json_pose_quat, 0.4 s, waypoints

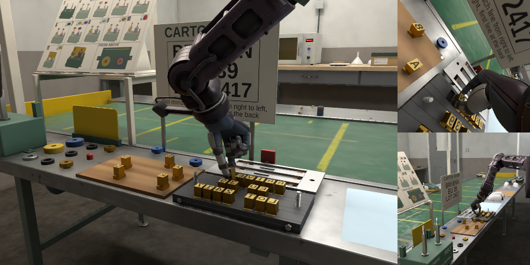R 455 -149 32, -12 -26 -96, 99 -3 -12, 5, tips 13 26 105, 13 50 106, 5 37 55, -8 34 49, -18 34 44. Base. Camera -54 -371 242, 84 48 -24, 49 -87 -1
{"arm": {"position": [0.455, -0.149, 0.032], "rotation": [0.048, 0.703, 0.696, -0.135], "gripper": 0.005, "thumb": [0.013, 0.026, 0.105], "index": [0.013, 0.050, 0.106], "middle": [0.005, 0.037, 0.055], "ring": [-0.008, 0.034, 0.049], "little": [-0.018, 0.034, 0.044]}, "base": [0.000, 0.000, 0.000]}

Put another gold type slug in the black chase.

{"arm": {"position": [0.454, -0.153, 0.026], "rotation": [0.013, 0.707, 0.706, -0.031], "gripper": 0.000, "thumb": [0.014, 0.034, 0.103], "index": [0.014, 0.041, 0.104], "middle": [0.005, 0.037, 0.056], "ring": [-0.008, 0.034, 0.050]}}
